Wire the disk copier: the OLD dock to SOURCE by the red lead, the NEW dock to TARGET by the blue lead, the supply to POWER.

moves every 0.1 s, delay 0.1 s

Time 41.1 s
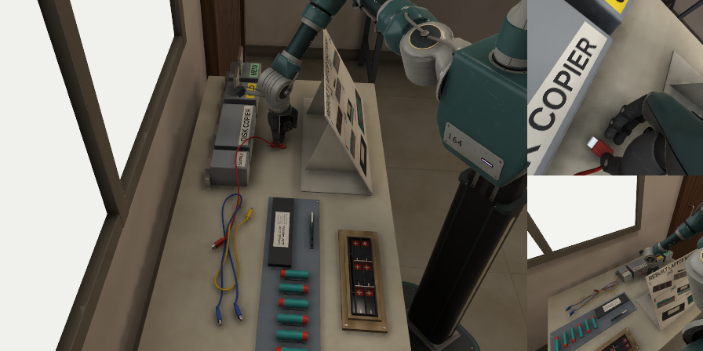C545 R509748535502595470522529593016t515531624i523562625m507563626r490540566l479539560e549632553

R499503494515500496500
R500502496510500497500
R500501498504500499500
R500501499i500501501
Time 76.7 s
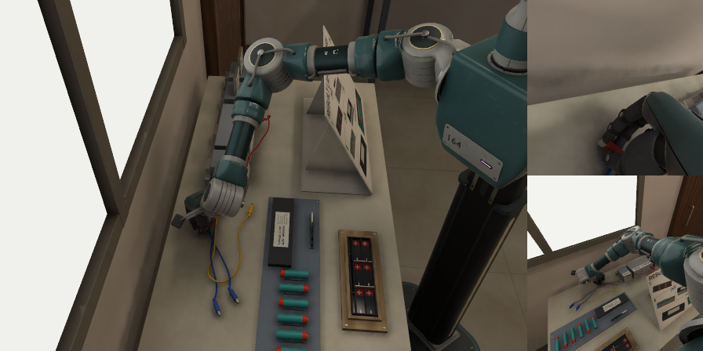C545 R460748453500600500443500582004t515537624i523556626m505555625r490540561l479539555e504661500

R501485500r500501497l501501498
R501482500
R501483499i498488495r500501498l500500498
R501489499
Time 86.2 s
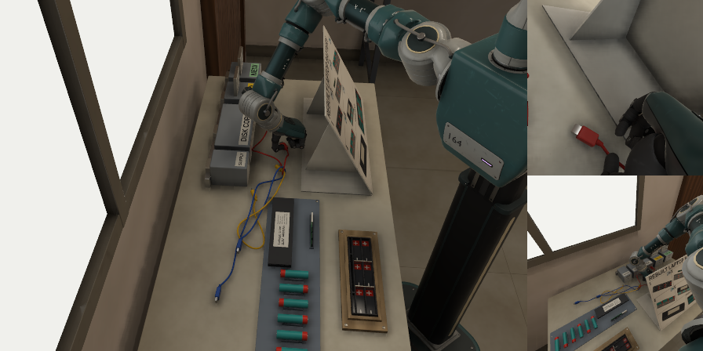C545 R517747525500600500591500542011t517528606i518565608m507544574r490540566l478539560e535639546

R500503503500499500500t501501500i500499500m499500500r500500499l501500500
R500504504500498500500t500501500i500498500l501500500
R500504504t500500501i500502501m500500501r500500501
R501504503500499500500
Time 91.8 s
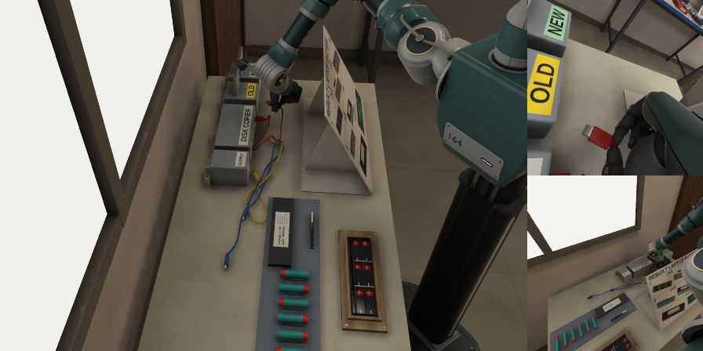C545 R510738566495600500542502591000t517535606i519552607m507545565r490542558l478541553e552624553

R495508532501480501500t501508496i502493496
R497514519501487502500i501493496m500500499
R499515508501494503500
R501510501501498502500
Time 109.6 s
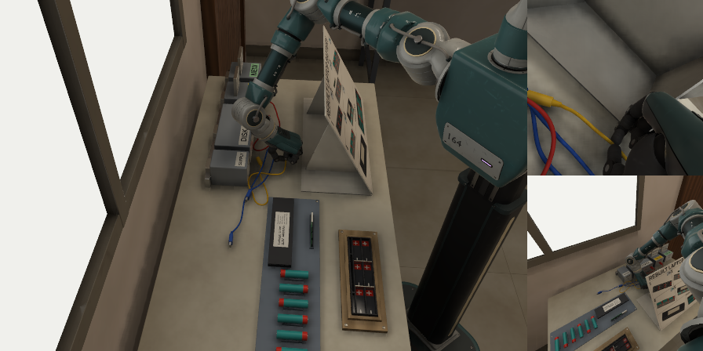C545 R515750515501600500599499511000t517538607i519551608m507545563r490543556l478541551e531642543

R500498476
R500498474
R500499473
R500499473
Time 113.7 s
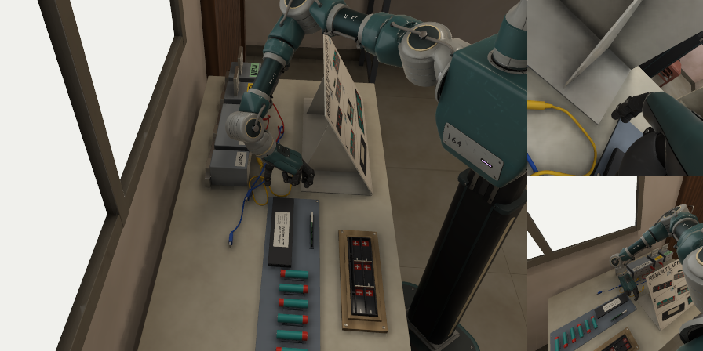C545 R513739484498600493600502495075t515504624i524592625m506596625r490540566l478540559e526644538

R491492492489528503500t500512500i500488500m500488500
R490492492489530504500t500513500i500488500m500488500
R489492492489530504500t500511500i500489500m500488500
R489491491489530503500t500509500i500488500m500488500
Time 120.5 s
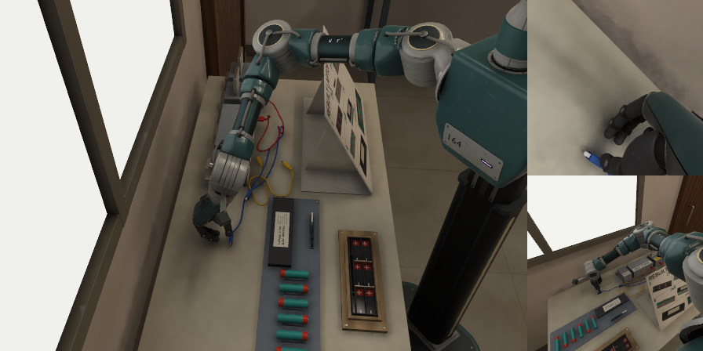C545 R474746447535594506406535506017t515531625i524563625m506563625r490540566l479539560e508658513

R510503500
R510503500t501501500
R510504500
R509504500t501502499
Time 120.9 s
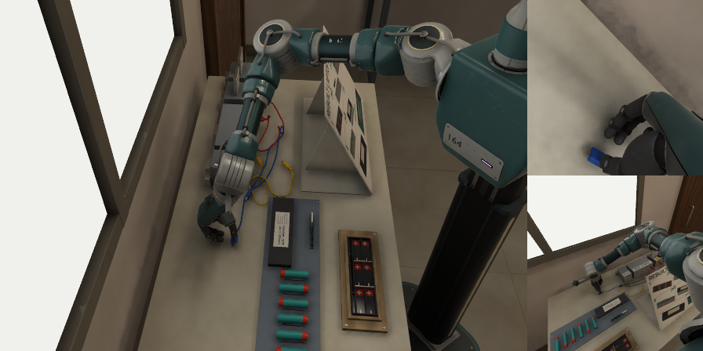C545 R477747447535593506406535506018t515530625i524563625m506563625r490540566l479539560e509658514

R508503499t501502499
Rt501501499
hold
hold
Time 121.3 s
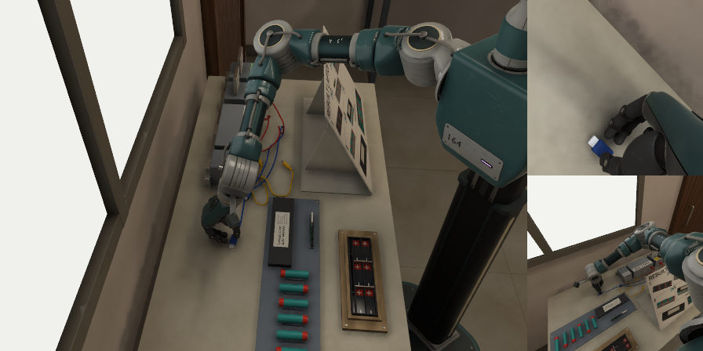C545 R478748447535594506406534506016t516532624i524562625m506563625r490540566l479539560e509658514

Rt499499500
R503501500500500500500
R504500501500504500500i500502500
R505500501500509500500
R505500501500512500500
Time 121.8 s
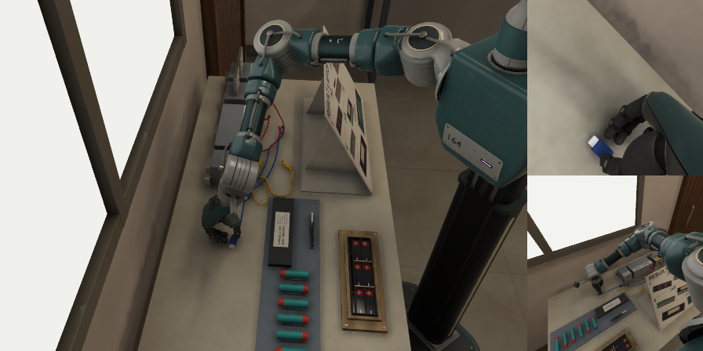C545 R479748447535594505406534509017t515531624i524562625m506563625r490540566l479539560e509659514

R505499501500511500500
R507500500502507504500i500501501
R507500499503503509500
R508501498504500513500
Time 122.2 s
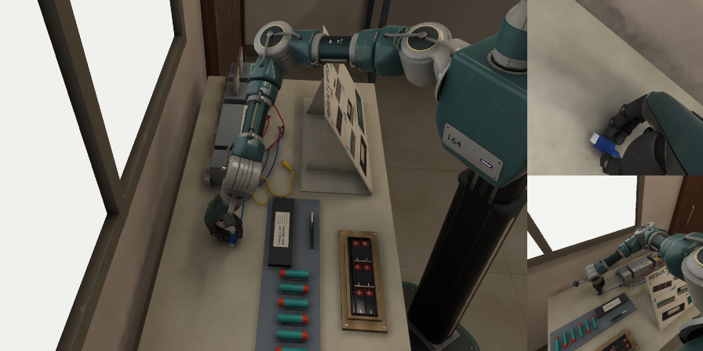C545 R480748447533594501408532521017t515531624i524563625m506563625r490540566l479539560e509659514

R506502499503500514500
R504502499502500510500i501500500
hold
hold
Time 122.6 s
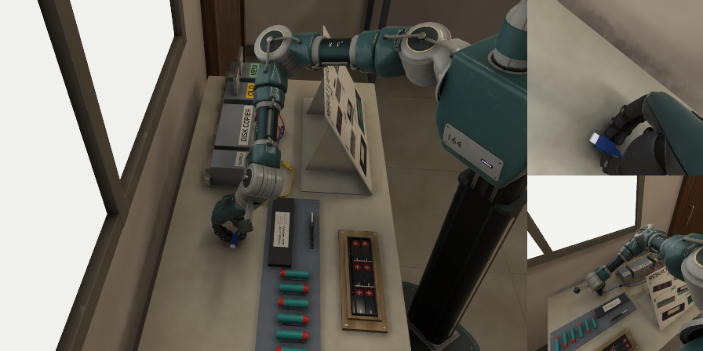C545 R481748447517599504404515523017t515531624i524563626m506563625r490540566l479539560e509661513

R502501499
hold
R503500498500500496500
R504500497499500493500
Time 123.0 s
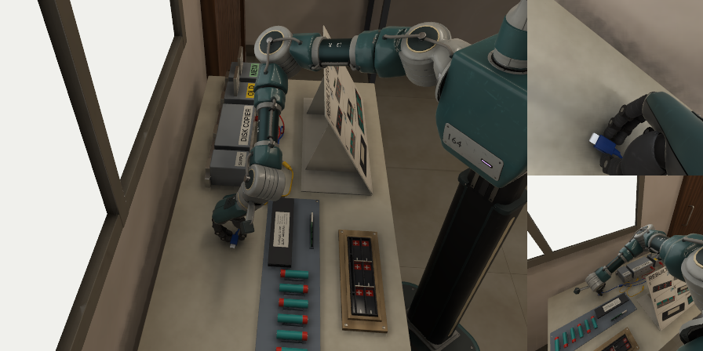C545 R481748447516599505404514523017t515531624i524563625m506563625r490540566l479539560e509662513

R503500497499500496500
R502501499500500501500
R502501499502500505500
R502502499502500506500i500501500
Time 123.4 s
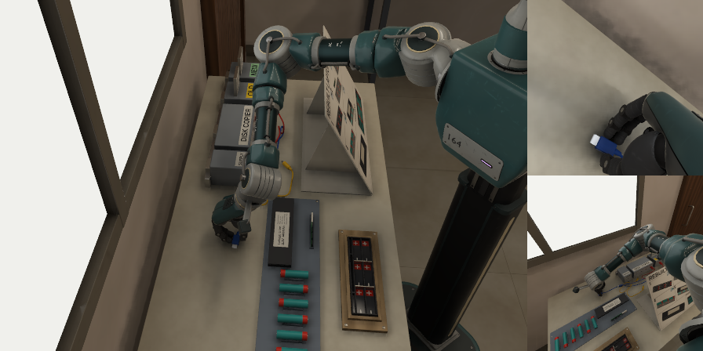C545 R482748446519598504404518523017t515531624i524562625m506563625r490540566l479539560e509662513

hold
hold
Ri500502501
hold
R501501500501499501500i500503501
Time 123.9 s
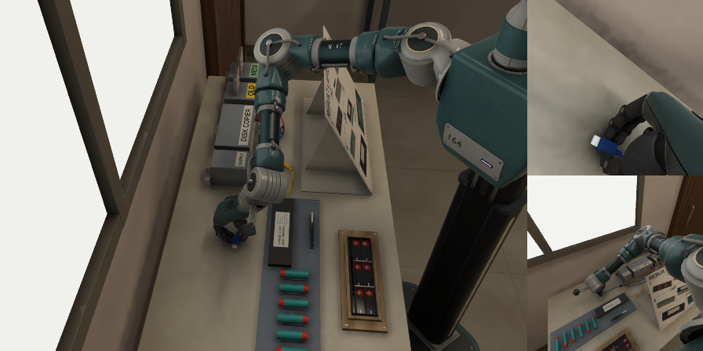C545 R482748446514599505404513524017t515531624i524561625m506563625r490540566l479539560e509662512

R502501500501498504500i500503501
R503502501502496507500
R504503501502495509500i500504501e500501499
R504503501502495509500
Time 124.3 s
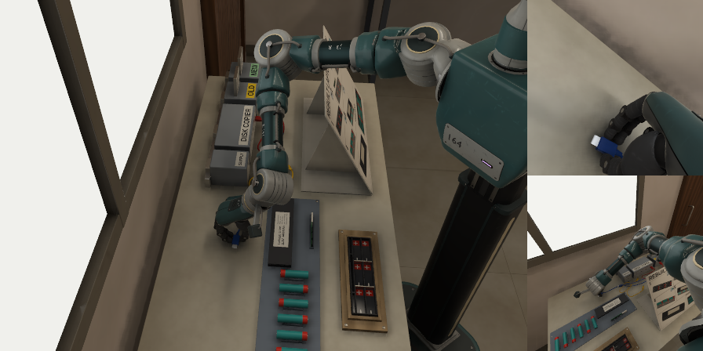C545 R482749446507599507402506520017t515530624i523561625m506563625r490540566l479539560e509663512

R503503501
R502503501501499502500i501504501
hold
Rt500502500i501500501m500498500
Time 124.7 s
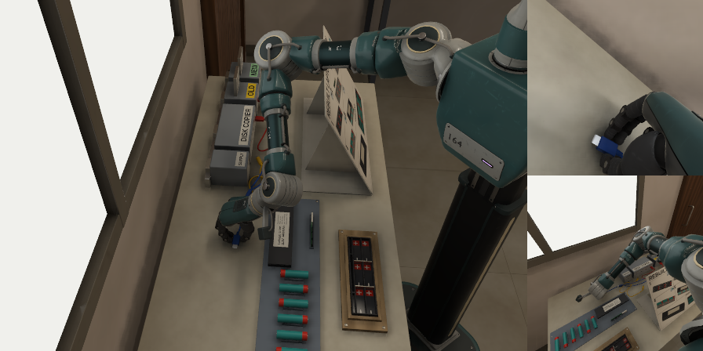C545 R483749446500600508401498517017t515531624i523562625m506563625r490540566l479539560e509663512

Rt500504500i500496500m500496500
Ri500495500
Rt500501500i500499500m500501500
R502503500t501509497i499496498m500498498r500500499l500501499
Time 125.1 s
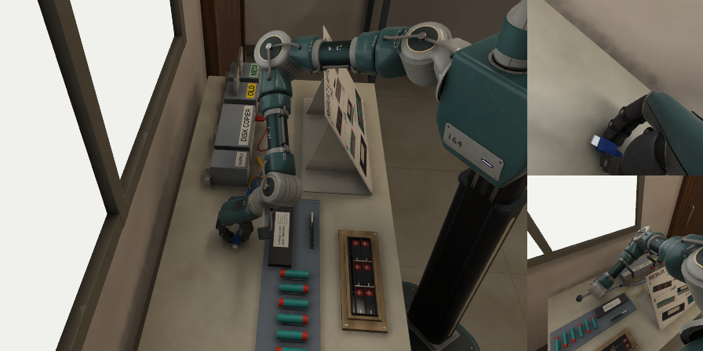C545 R482749446500600508402498517015t515531625i524560626m506561625r490540566l479539560e509663512

Rt502517494i499493497m499493497r500500497l501500497
Rt502522492i498490496m499490496l501500497
R502500501t502520493r500500497l501500497
R502498501t502519493r500500497l501500497
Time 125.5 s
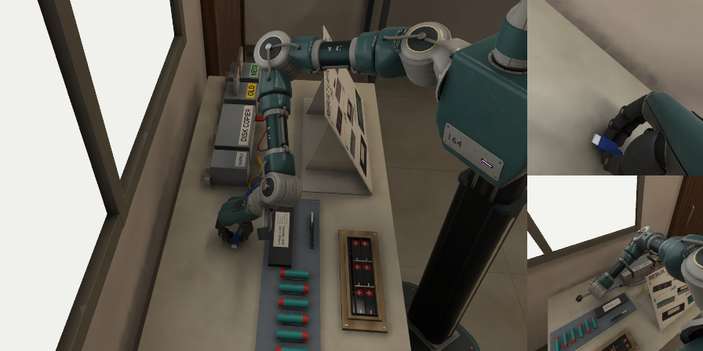C545 R482749446500600508402498517012t515534624i523560625m506561625r490540563l479539557e509663512

R502492501r500500497
R501486500r500500497l500500498
R501482499
R501483499r500501497l500501498
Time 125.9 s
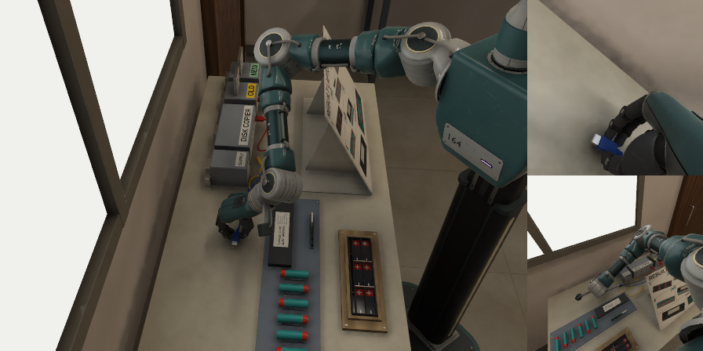C545 R482745447500600509401499517012t515534624i523560625m506561625r491540559l479539554e509662513

R501488499
hold
Rr499501499l500501499
hold
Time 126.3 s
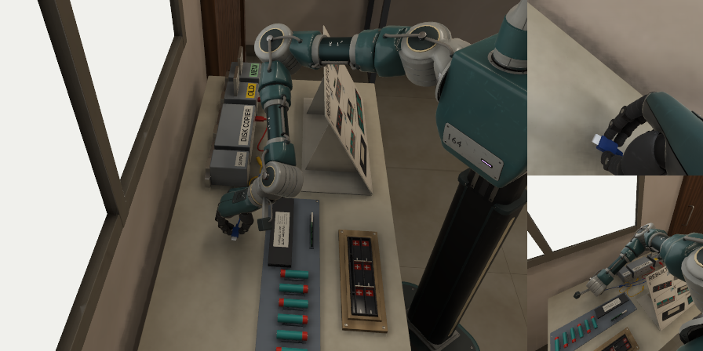C545 R482742447500600509401499517012t515534624i523560625m506561625r490541557l479540552e510660514

R502499501
R503496508500503501500t501519493r500501499l500501499
R505491518500506503500
R508486531500510504500
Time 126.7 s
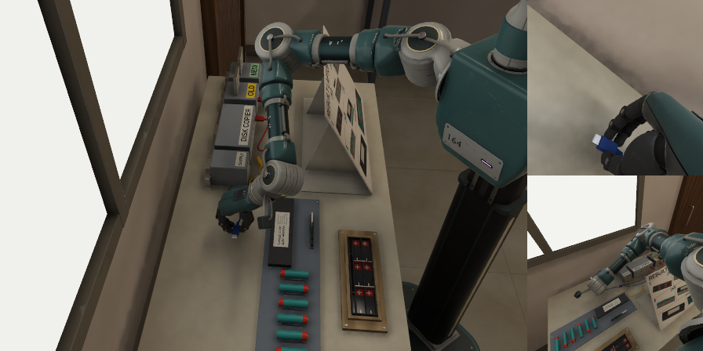C545 R483740450499600509402497521012t515534624i523560625m506561625r490542556l478542551e511659516

R511483542499513505500
R513481551499516506500
R514480556500519506500
R515482559501521505500
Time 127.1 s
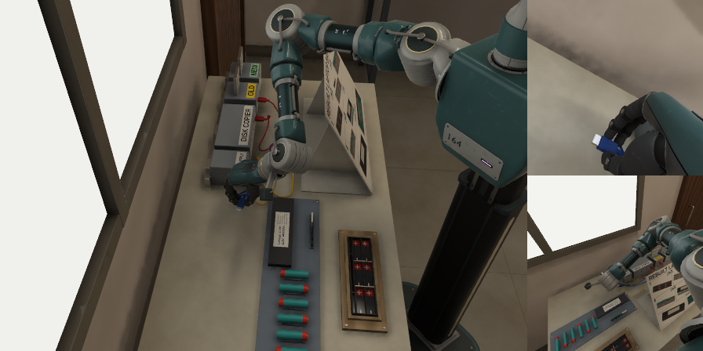C545 R487733470493599508410490542012t515534624i523560625m506561625r490542556l478542551e519652530

R515485560501521503500
R516489558501521501500
R517492556502521499500
R520495556502522496500
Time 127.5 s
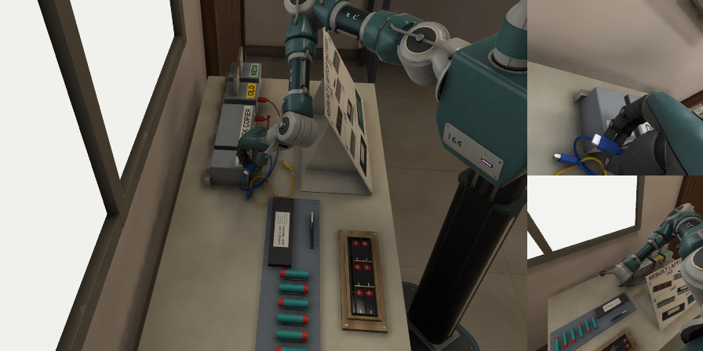C545 R492728491493599511424488564012t515534624i523560625m506561625r490542556l478542551e527645540

R522495557502522494500
R526495557502522494500e532477520
R528495556502521494500
R527498557503520495500
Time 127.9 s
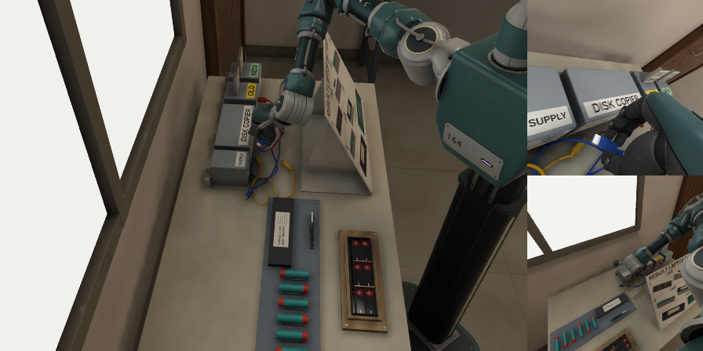C545 R503726518505599513449491586012t515534624i523560625m506561625r490542556l478542551e542633550

R525501559504518495500
R522504559504516497500
R518506560504514499500
R515507562504513501500
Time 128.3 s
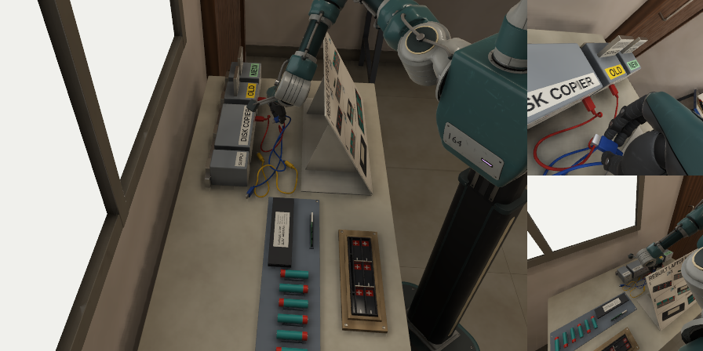C545 R512728543513598516470489595012t515534624i523560625m506561625r490542556l478542551e552625553

R511507562503513502500
R507506563502512502500e513494503
R503505563500512503500e512497503
R498502564497512504500e512498503
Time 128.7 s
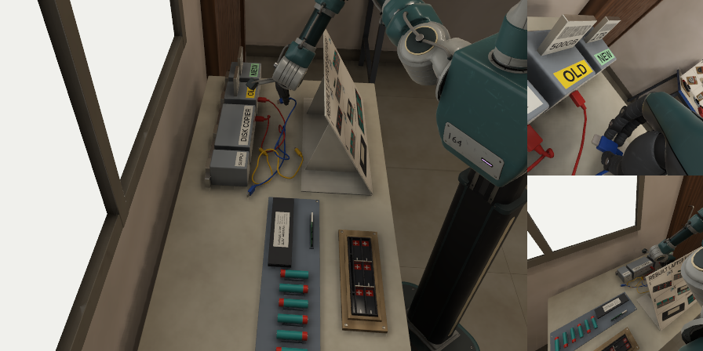C545 R514731569513598515488486598012t515534624i523560625m506561625r490542556l478542551e558621555

R494500564494511505500
R489499563491510506500
R485501560488510507500
R484507550488508508500
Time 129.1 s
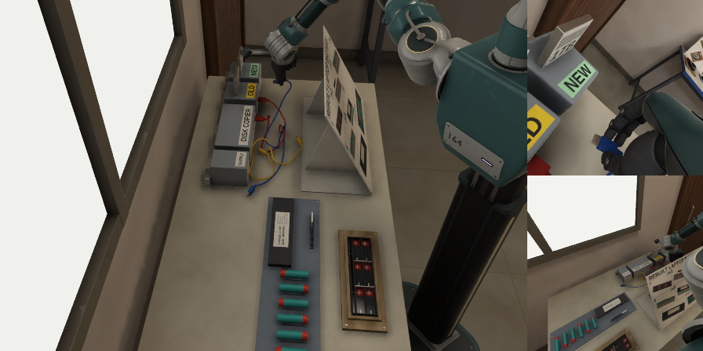C545 R511732592508600503502497600012t515534624i523560625m506561625r490542556l478542551e560621555

R486514538490506509500
R491516522495503508500
R496515509498501505500
R500509501500501502500
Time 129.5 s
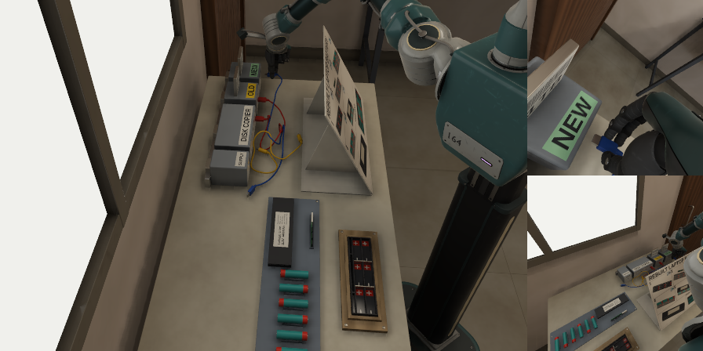C545 R505738606497599490509511599012t515534624i523560625m506561625r490542556l478542551e555628555

R501503499
hold
hold
hold
hold
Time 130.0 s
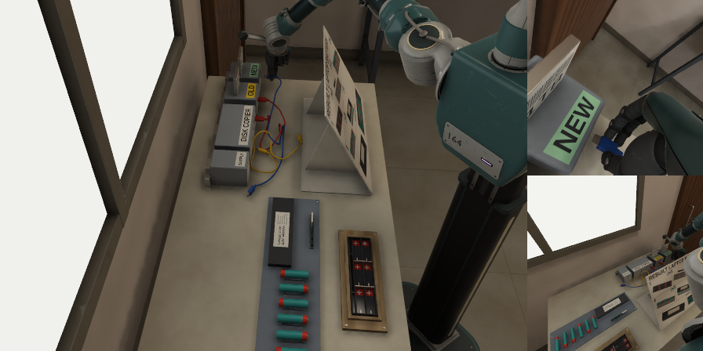C545 R505739606496599490510510599012t515534624i523560625m506561625r490542556l478542551e554629555

R501499496t501518494i499490497r500501499
hold
hold
hold
R499502498511500503500e493503498
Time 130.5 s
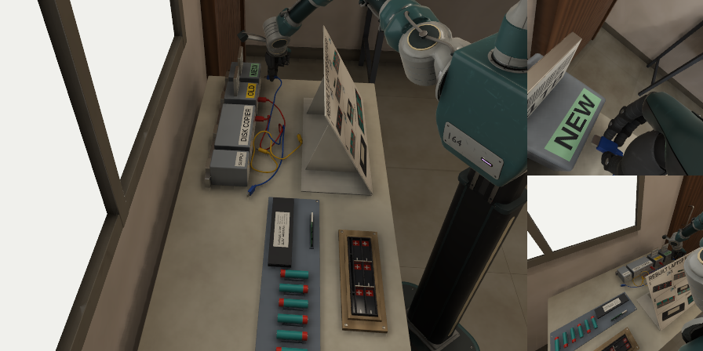C545 R505739606497599490510510599012t514533624i523560625m506561625r490543556l478542551e555629555

R497505496520501505500
R495505494517500504500
R495502497508500502500
R497501499
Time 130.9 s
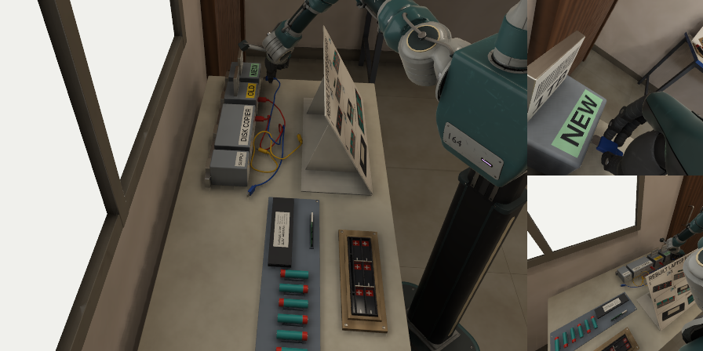C545 R503741606492599510510491599012t514533624i523560625m506561625r490543556l478542551e551630554

R498500499
R498499499
R497499499
R496499499501502500500
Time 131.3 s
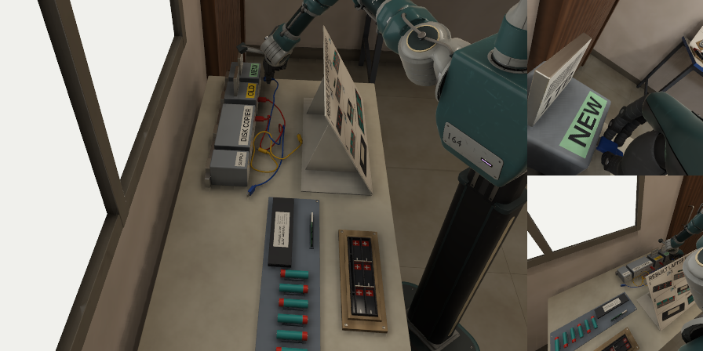C545 R502741606491599510511491599012t514533624i523560625m506561625r490543556l478542551e550631553

R495499498501505500500
R495499497500507500500
R494500497500507500500
R493500498500507500500
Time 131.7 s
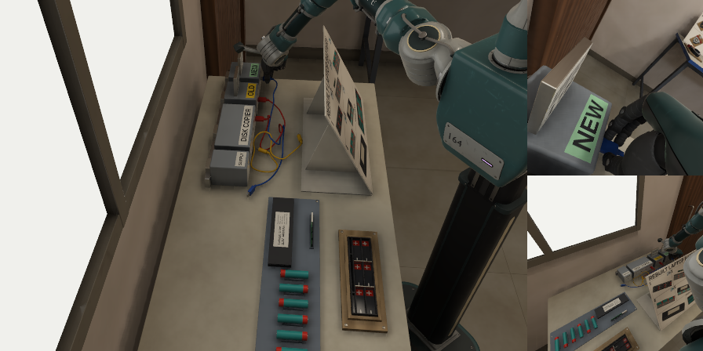C545 R501741606492599511518490598012t512533624i523559625m506561625r490543556l478542551e548632553

R492500498500507501500t505519493i499492497m500490495
hold
Rt509519493
R497499498
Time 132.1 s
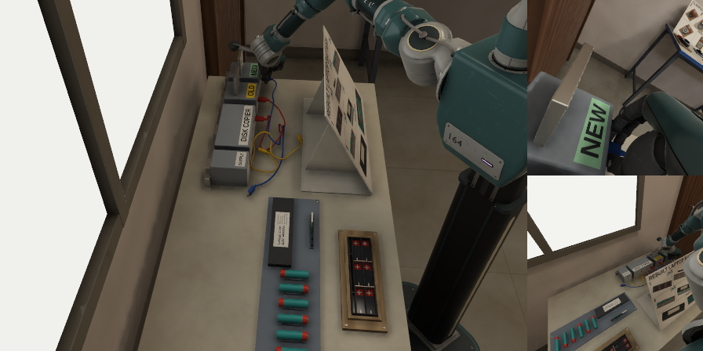C545 R500741606493599512525490596011t510534623i523558625m506561625r490543556l478542551e546633552

R497499498
Rt509519494m499489495
R495499498500503500500
R492499498500507500500t510519493
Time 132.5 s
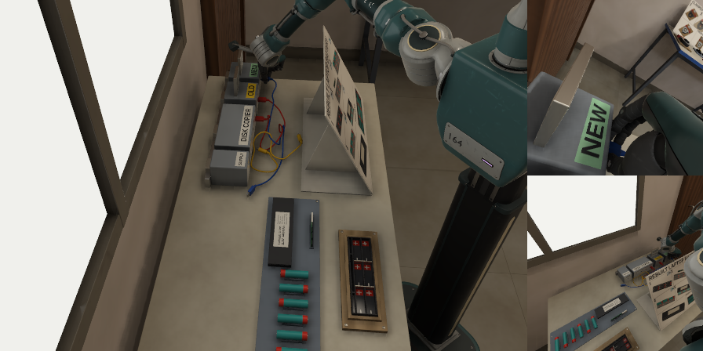C545 R500741606493599512525490596011t510533623i523558625m506561625r490543556l478542551e546634552

R489499498500508501500
R487500498500507501500t511520493
R489500498
Rt507520493i499492497m500491496
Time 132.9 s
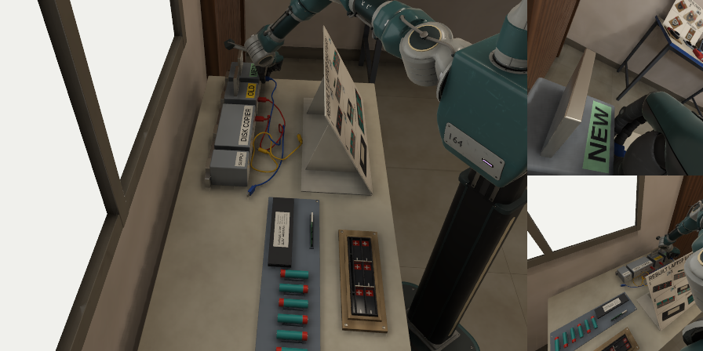C545 R498741606495599513535490593011t510533623i523558625m506561625r490543556l478542551e543636550

R495500498500495501500
R500500499500489500500
R504500499499485500500
R507500498499485500500
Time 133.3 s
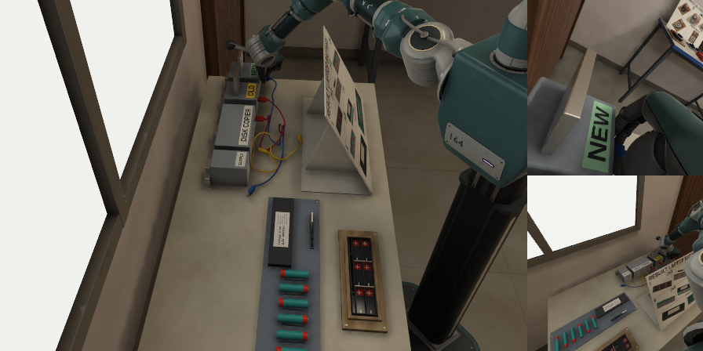C545 R498741606493599512526490596012t511533623i523559625m506561625r490543556l478542551e545633551

R507500498500488500500t505520493
R507500498500492500500
R506499498500496500500t501519494i498490497m500492497
hold
